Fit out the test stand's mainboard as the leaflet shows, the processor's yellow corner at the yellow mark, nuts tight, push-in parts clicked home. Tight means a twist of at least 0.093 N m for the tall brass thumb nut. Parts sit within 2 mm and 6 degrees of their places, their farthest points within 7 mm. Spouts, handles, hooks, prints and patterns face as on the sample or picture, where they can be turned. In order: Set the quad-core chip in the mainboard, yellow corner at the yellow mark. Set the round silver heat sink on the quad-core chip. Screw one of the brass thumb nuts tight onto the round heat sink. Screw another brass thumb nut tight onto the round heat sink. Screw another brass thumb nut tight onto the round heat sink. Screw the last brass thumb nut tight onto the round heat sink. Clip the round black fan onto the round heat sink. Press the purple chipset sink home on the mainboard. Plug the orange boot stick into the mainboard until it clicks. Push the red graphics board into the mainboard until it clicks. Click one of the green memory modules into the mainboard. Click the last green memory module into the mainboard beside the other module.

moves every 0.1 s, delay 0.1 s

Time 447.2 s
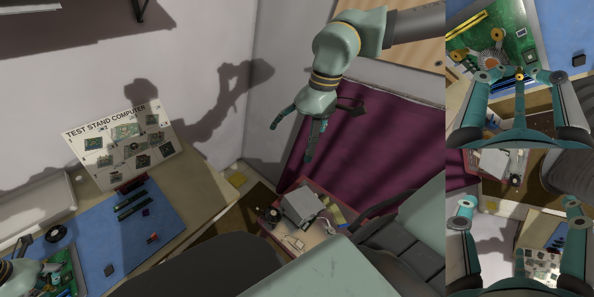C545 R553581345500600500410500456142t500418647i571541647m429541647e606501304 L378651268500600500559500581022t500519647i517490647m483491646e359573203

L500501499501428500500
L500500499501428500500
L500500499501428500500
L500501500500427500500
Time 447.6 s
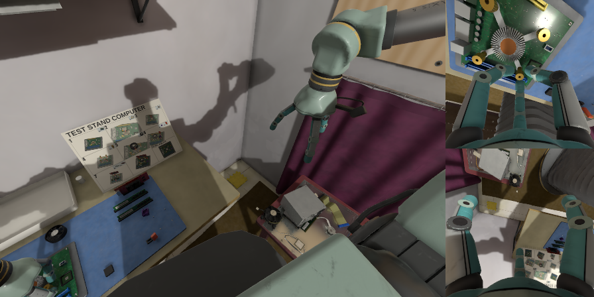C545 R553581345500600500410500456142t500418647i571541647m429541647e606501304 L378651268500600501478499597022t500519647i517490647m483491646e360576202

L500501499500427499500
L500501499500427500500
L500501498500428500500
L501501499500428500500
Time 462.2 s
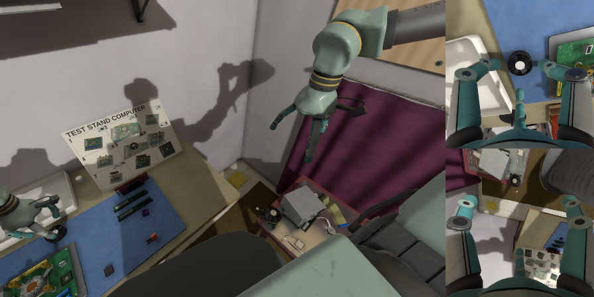C545 R553581345500600500410500456142t500418647i571541647m429541647e606501303 L351650306500600500585500448070t500543647i537478647m463479647e364572240

L501512499500503500500
L501519499500504500500
L501523499
L500522499
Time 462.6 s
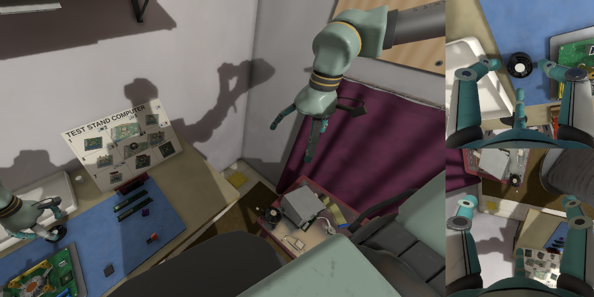C545 R553581345500600500410500456142t500418647i571541647m429541647e606501303 L351653306500600500584500445070t500543647i537478647m463479647e364574240

L500518499
L500512499
hold
hold
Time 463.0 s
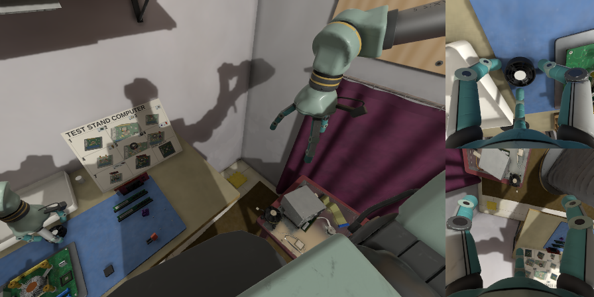C545 R553581345500600500410500456142t500418647i571541647m429541647e606501303 L351660306500600500583500445070t500543647i537478647m463479647e366577242

hold
L500501499
hold
Lt500496500i496502500m504502500
Lt500490500i491505500
Lt500495500i496503500m505503500
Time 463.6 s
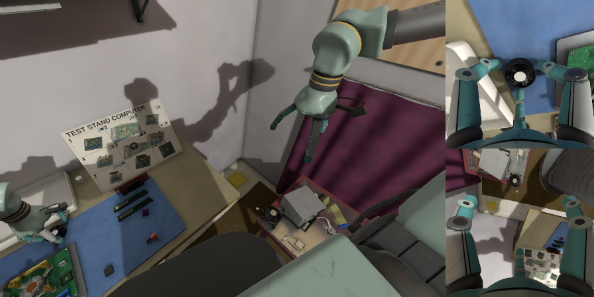C545 R553581345500600500410500456142t500418647i571541647m429541647e606501303 L351660306500600500583500445066t500541647i536479647m465480647e366578242

Lt500495500i495503500m505503500
Lt500497500i497502500m505503500
Lt500493498i491505497m508504497
Lt500483495i479512492m520511492
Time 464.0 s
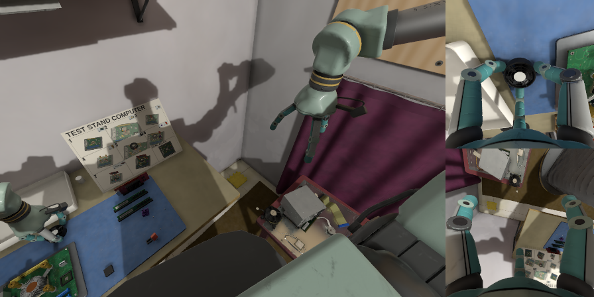C545 R553581345500600500410500456142t500418647i571541647m429541647e606501303 L351660306500600500583500445054t500535647i530483647m469482647e366578242

Lt500476490i471517485m529517485
Lt500479492i474515488m526515488
Lt500482493i476513489m523513490
Lt500484495i478512491m521512492
Lt500485495i479512492m520512492
Li480512492m519511493
Lt500486495i481511492
Lm518510493
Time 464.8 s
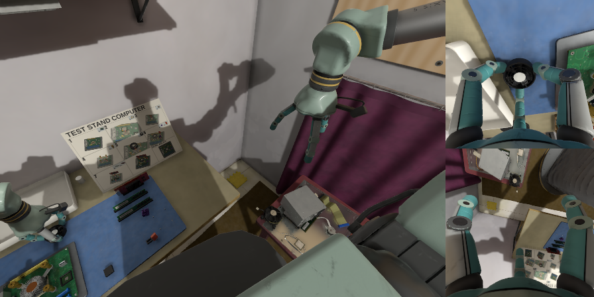C545 R553581345500600500410500456142t500418647i571541647m429541647e606501303 L351660306500600500583500445050t500533646i529483646m471483646e366578242

L501498499i482511493
L501493499
L501485499
L500477499
L501468498500497500500
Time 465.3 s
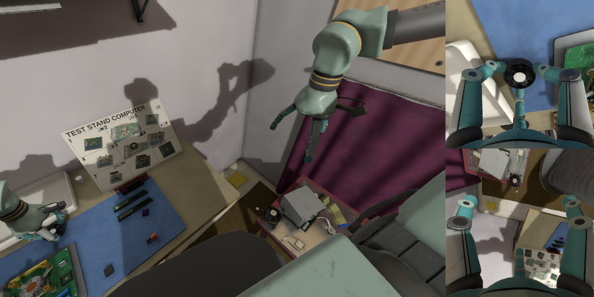C545 R553581345500600500410500456142t500418647i571541647m429541647e606501303 L351658306500600500583500445051t500533646i529483646m471483646e365577241

L502460495500493500500
L506461484500482500500
L513470468500468500500
L518483452500455500500
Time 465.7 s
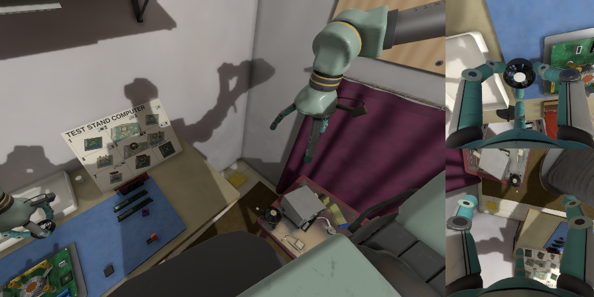C545 R553581345500600500410500456142t500418647i571541647m429541647e606501303 L352644304500600500590500456051t500533646i529483646m471483646e362570237

L522492442500448499500
L523498438500446499500
L524501437500445499500
L522505443499449500500
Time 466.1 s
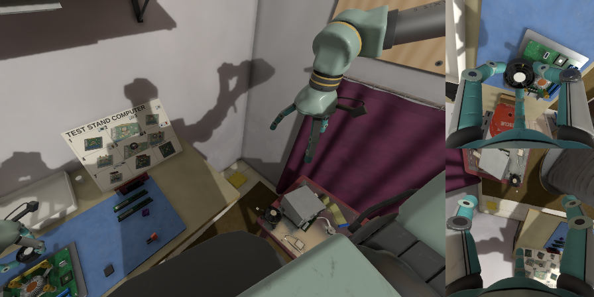C545 R553581345500600500410500456142t500418647i571541647m429541647e606501303 L359641285500600500599500514051t500533646i529483646m471483646e358568218

L518510453499456500500
L513514467500466500500
L508518481500477500500
L504515491500487499500
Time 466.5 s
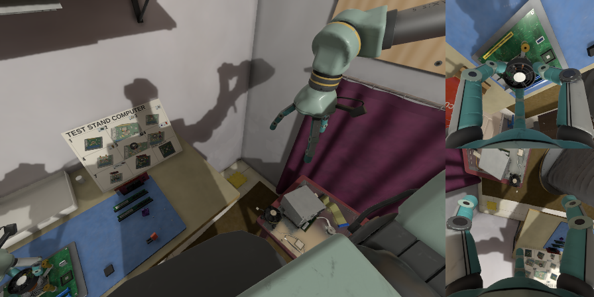C545 R553581345500600500410500456142t500418647i571541647m429541647e606501304 L365644271500600500583500556051t500533646i529483646m471483646e358568203

L502510497
hold
hold
hold
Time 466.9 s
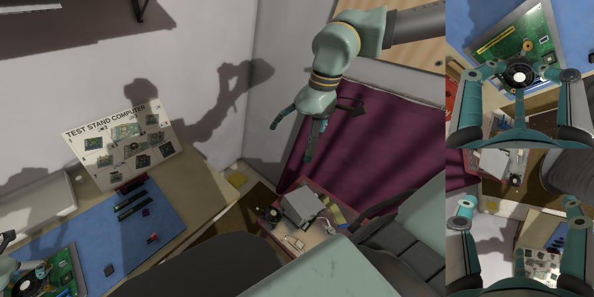C545 R553581345500600500410500456142t500418647i571541647m429541647e606501303 L366648269501600500576500566051t500533646i529483646m471483646e359569201

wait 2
L500502500500500501500i481510493
L500504500
L500506500
L501507499
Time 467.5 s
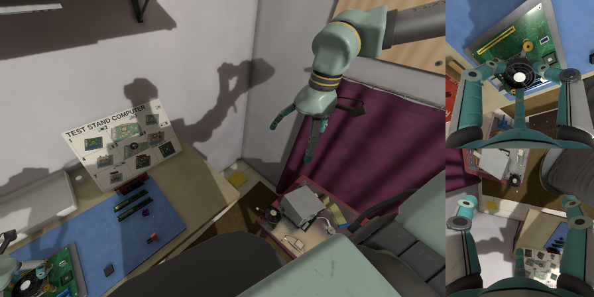C545 R553581345500600500410500456142t500418647i571541647m429541647e606501303 L366648269500600500576500566051t500533646i529483646m471483646e359569202

L501508499
L501508499
L500508499
L500509499
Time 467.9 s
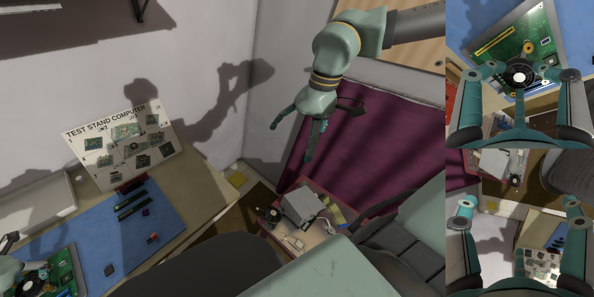C545 R553581345500600500410500456142t500418647i571541647m429541647e606501304 L366650269500600500576500566050t500532646i529483646m470483646e359570202

L501510499
L500513499t500485496i480512492m520511493
L500515499t500484495i478513491m522513492
L500517499t500483494i478514490m523514491
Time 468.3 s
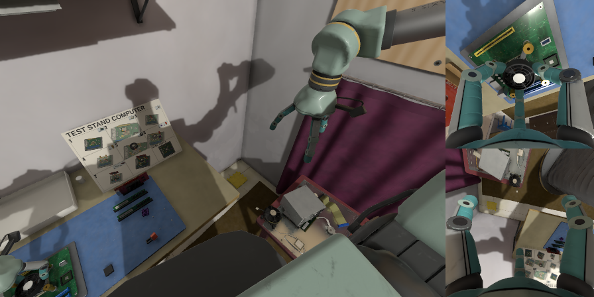C545 R553581345500600500410500456142t500418647i571541647m429541647e605501304 L365651269499600500576500566050t500531645i528482646m470482646e358571203

L500519498
L500521498i477515490
L500523498t500481493i474517488m527516488
L498503500500500500500t500478492i470519486m530519486
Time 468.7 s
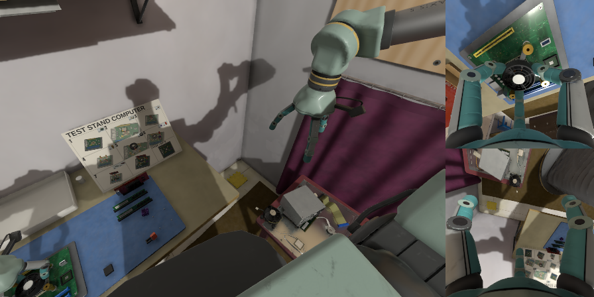C545 R553581346500600500410500456142t500418647i571541647m429541647e604501305 L364651270499600501575500566050t500530645i528482645m470482645e357571204

L499502499t500477491i470520485m532519485
hold
hold
L499504499500500500500
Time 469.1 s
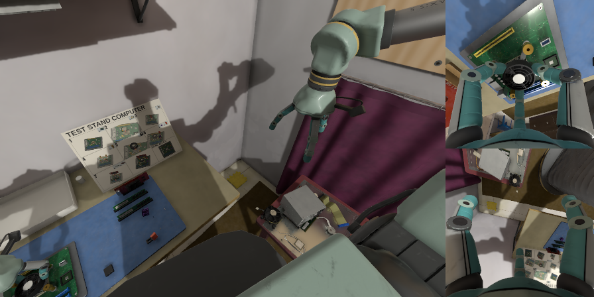C545 R553581346500600500410500456142t500418647i571541647m429541647e606501304 L366651269500600500576500565050t500531645i528482645m470482645e359571203

hold
hold
L500503499
L500502499
L500501499
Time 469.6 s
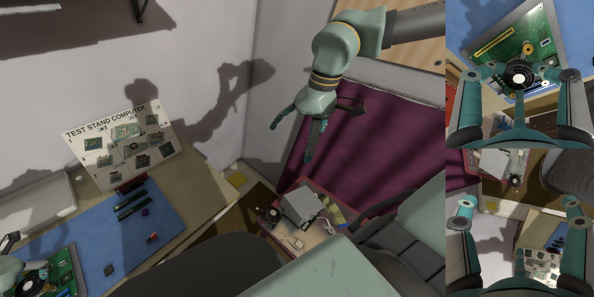C545 R553581345500600500410500456142t500418647i571541647m429541647e606501304 L365651269500600500576500565050t500531645i528482645m470482645e358571203

L500500499
Lt500477491i470519485m531518486
hold
Lt500478491i471518486m530517486
Lt500478492i472517487m529516487
Lt500479492i473516487m528516487
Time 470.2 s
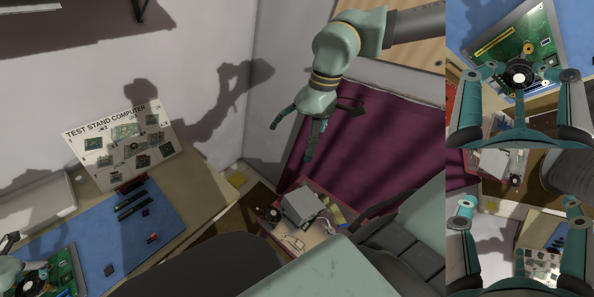C545 R553581345500600500410500456142t500418647i571541647m429541647e606501304 L366651269500600500576500566050t500531645i528483645m470483645e359570202

Lt500480493i474516488m527515488
Lt500481493i475515489m526515489
Lm525514489
L501500499i476515489
L501499499m525514490
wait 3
Lt500487496i483510494m517510494
Lt500496499i495503499m505503499
Lt500501500i501500500m499500500
Lt500502500i502499500m498499500
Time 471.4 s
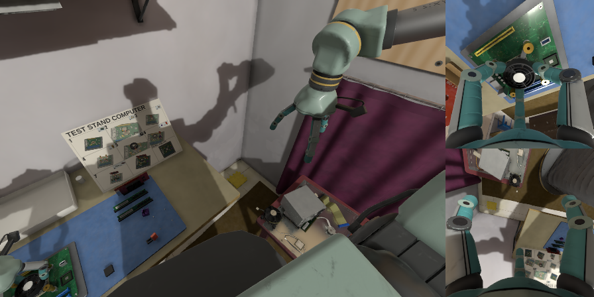C545 R553581345500600500410500456142t500418647i571541647m429541647e606501303 L366650269500600500576500566052t500533646i529482646m470482646e359570202

Lt500503500i502499500m498499500
Lm498499500
hold
Lt500502500i501499500
L500500499t500503500i502499500
L500497499
